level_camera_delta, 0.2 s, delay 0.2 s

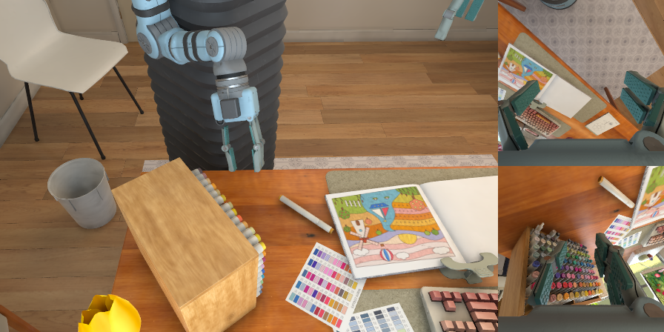R -5 519 479, 15 85 -51, 96 -26 -14, 45. L 440 342 712, 0 100 0, 69 0 73, 120. Camera 676, 0 74 67, 100 -1 0

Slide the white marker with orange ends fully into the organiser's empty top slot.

R531531509505456517500 L500500500
